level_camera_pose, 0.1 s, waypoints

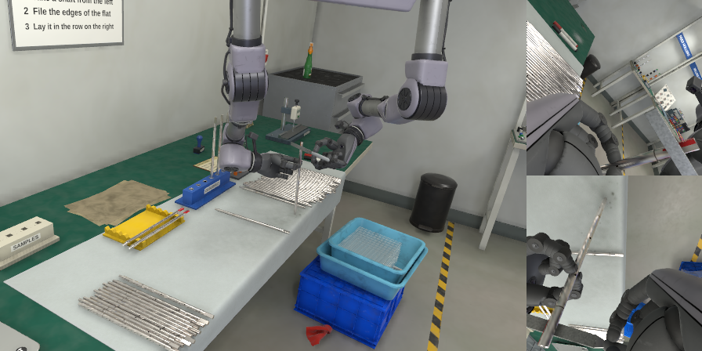R 194 407 1202, -86 -9 -49, 4 97 -25, 0, tips 16 34 109, 21 52 110, 5 45 62, -12 43 55, -28 40 51. L 175 467 1260, 95 3 -31, -30 -24 -92, 0, tips 16 -37 108, 21 -53 109, 5 -45 63, -12 -43 55, -28 -40 51. Base. Camera 646, 4 38 93, 99 -11 0
R549602550414491451504597475000t500500500i500500500m500500500r500500500l500500500 L544617565595503469470476408000t500500500i500500500m500500500r500500500l500500500 B500500500

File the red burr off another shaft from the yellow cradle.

R554602545413491451504597475001t505518490i499485489r500500501l500500501 L544618564595503469470475408000t503485493i499513491m500500501
